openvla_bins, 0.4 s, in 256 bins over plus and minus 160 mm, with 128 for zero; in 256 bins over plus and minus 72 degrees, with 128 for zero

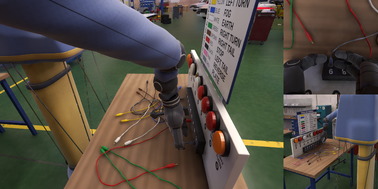R 159 178 591, 32 83 45, 20 -53 82, 21, tips 0 -22 158, 15 21 160, -15 21 160. Base. Camera 538, -6 -85 -53

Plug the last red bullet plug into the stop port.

93 155 94 126 98 114 36 128 128 128 128 128 128 128 128 128 128 128 128
